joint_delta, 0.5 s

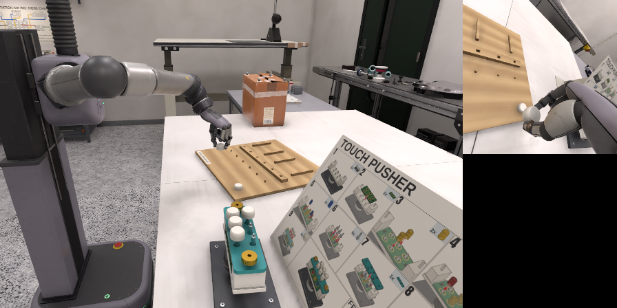R joints 116 59 60 117 -119 -80 97, 503 -219 882, 0 1 -100, 81 -59 -1, 12, tips 12 22 105, 12 56 105, 6 38 53, -8 35 48. Torso joints 684. Base. Camera 362 -1067 1220, 19 90 -39, 98 -20 2

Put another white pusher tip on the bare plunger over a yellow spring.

R584666469432509523295488t501511498i501491498m500500500r499501499 B500500500
